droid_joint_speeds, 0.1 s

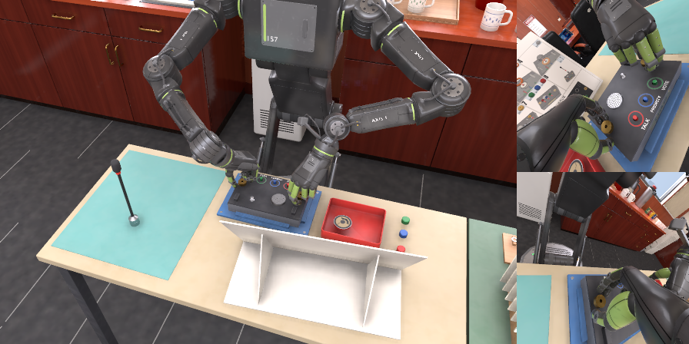R joints 67 19 -84 70 107 -83 -96, 429 -35 865, 0 0 -100, -79 61 0, 31, tips 15 24 125, 24 70 125, 7 70 125, -10 41 66, -22 39 59. L joints 60 54 -90 119 34 -53 53, 428 148 862, -1 1 -100, -89 46 1, 31, tips 15 -23 125, 24 -69 126, 6 -70 125, -10 -40 66, -21 -39 60. Torso joints 471. Base. Camera 1280 329 1789, -68 -25 -69, -32 95 -2

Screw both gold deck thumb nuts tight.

[0.31, -0.70, -0.55, -0.70, -0.07, -0.88, -1.81, 0.67, 0.000, 0.000, 0.000, 0.000, 0.000, 0.000, 0.000, 0.000, 0.000, 0.000, 0.000, 0.000, 0.000, 0.000, 0.000, -0.40, -0.64, 0.33, 0.09, -0.71, -1.94, 1.93, 0.68, 0.000, 0.000, 0.000, 0.000, 0.000, 0.000, 0.000, 0.000, 0.000, 0.000, 0.000, 0.000, 0.000, 0.000, 0.000, 0.003, 0.000, 0.000, 0.00]
